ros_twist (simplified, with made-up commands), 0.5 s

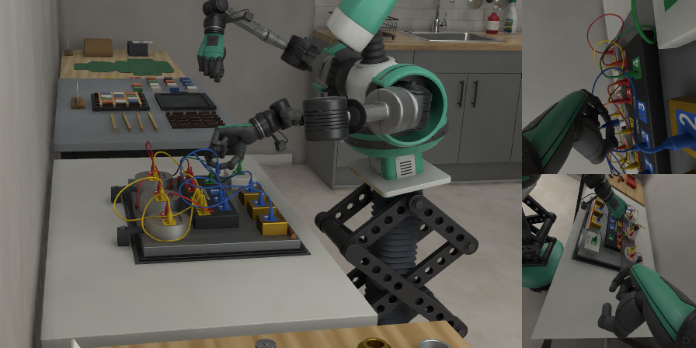R 402 -373 263, -13 -15 -98, 36 92 -19, 11, tips 17 28 106, 17 66 108, 7 43 74, -10 40 66, -22 39 59. L 498 78 128, 54 58 -61, -75 66 -4, 1, tips 18 -34 106, 19 -56 108, 7 -44 64, -10 -43 57, -21 -41 52. Base. Camera 863 1913 680, -24 -93 -29, -97 24 4

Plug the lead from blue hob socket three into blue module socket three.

right_twist: {linear: {x: 0.000, y: 0.000, z: 0.000}, angular: {x: 0.00, y: 0.00, z: 0.00}}
right_gripper: {position: 0.011}
right_thumb: {thumb_x: 0.000, thumb_y: 0.000, thumb_z: 0.000}
right_index: {index_x: 0.000, index_y: 0.000, index_z: 0.000}
right_middle: {middle_x: 0.000, middle_y: 0.000, middle_z: 0.000}
right_ring: {ring_x: 0.000, ring_y: 0.000, ring_z: 0.000}
right_little: {little_x: 0.000, little_y: 0.000, little_z: 0.000}
left_twist: {linear: {x: 0.002, y: 0.001, z: -0.008}, angular: {x: 0.00, y: 0.01, z: 0.00}}
left_gripper: {position: 0.000}
left_thumb: {thumb_x: 0.000, thumb_y: 0.002, thumb_z: 0.002}
left_index: {index_x: 0.000, index_y: 0.000, index_z: 0.000}
left_middle: {middle_x: 0.000, middle_y: 0.000, middle_z: 0.000}
left_ring: {ring_x: 0.000, ring_y: 0.000, ring_z: 0.000}
left_little: {little_x: 0.000, little_y: 0.000, little_z: 0.000}
cmd_vel: {linear: {x: 0.000, y: 0.000}, angular: {z: 0.000}}
